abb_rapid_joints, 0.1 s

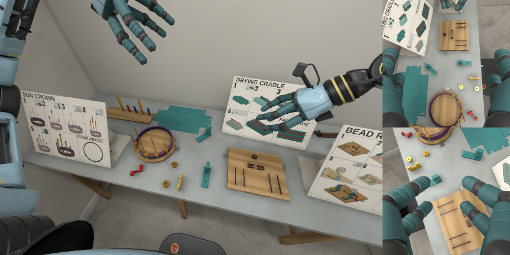R joints 126 64 -111 112 -49 61 -115, 456 -135 326, 14 63 -76, 92 -36 -14, 37, tips 19 -26 131, 19 27 130, -19 27 130, -19 -27 130. L joints 104 52 -57 86 -51 95 -129, 454 163 509, 9 -73 -68, -99 -2 -11, 112, tips 19 66 131, 19 -66 131, -19 -66 131, -19 66 131. Torso joints 677. Base. Camera 131 16 596, 66 14 -74, 21 -98 0
T_ROB_R: MoveAbsJ [125.7,64.2,-111.5,111.8,-48.7,61.1,-115.3], vmax, fine, tool0;
T_ROB_R: g_MoveTo 36.9;
T_ROB_R: Set_thumb [18.6,-26.4,130.6];
T_ROB_R: Set_index [18.6,26.7,130.4];
T_ROB_R: Set_middle [-18.6,26.7,130.4];
T_ROB_R: Set_ring [-18.6,-26.7,130.4];
T_ROB_L: MoveAbsJ [104.2,52.4,-57.5,85.9,-51.3,95.0,-128.6], vmax, fine, tool0;
T_ROB_L: g_MoveTo 111.7;
T_ROB_L: Set_thumb [18.6,66.1,131.0];
T_ROB_L: Set_index [18.6,-66.2,131.0];
T_ROB_L: Set_middle [-18.6,-66.2,131.0];
T_ROB_L: Set_ring [-18.6,66.1,131.0];
Set_torso [676.8];
Set_base [0.0,0.0,0.0];

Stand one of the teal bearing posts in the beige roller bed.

T_ROB_R: MoveAbsJ [117.9,57.5,-113.8,110.3,-51.7,53.8,-122.9], vmax, fine, tool0;
T_ROB_R: g_MoveTo 41.9;
T_ROB_R: Set_thumb [18.6,-29.3,130.8];
T_ROB_R: Set_index [18.6,28.7,131.4];
T_ROB_R: Set_middle [-18.6,28.7,131.4];
T_ROB_R: Set_ring [-18.6,-28.7,131.4];
T_ROB_L: MoveAbsJ [104.2,52.5,-57.5,85.9,-51.3,95.0,-128.6], vmax, fine, tool0;
Set_base [0.0,-0.2,0.0];
